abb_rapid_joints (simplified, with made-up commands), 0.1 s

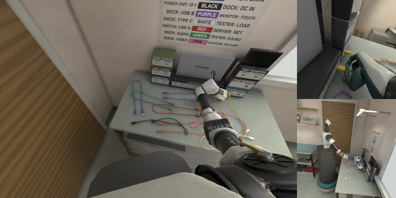R joints 29 26 46 -23 -67 121, 478 -621 823, 36 -22 -91, -45 -89 4, 0, tips 17 42 105, 21 56 107, 7 45 63, -10 43 56, -22 42 51. Torso joints 396. Base. Head -13 52. Camera 66 -21 1490, 59 -13 -80, -22 -98 0
MoveAbsJ [28.6,26.4,45.6,-23.4,-67.1,121.2], v10, fine, tool0;
g_MoveTo 0.0;
Set_thumb [17.2,41.8,104.8];
Set_index [20.9,55.6,106.8];
Set_middle [6.8,45.0,62.5];
Set_ring [-9.7,42.8,55.9];
Set_little [-22.0,41.9,50.7];
Set_torso [396.3];
Set_base [0.0,0.0,0.0];
Set_head [-12.7,52.4];

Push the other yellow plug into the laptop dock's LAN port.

MoveAbsJ [30.8,26.1,42.7,-24.3,-65.5,121.1], v150, fine, tool0;
g_MoveTo 0.6;
Set_thumb [21.2,59.8,92.8];
Set_index [22.9,37.6,94.8];
Set_middle [6.8,45.1,62.5];
Set_ring [-9.8,43.2,55.7];
Set_little [-21.7,41.9,50.6];
Set_base [0.1,0.0,0.0];
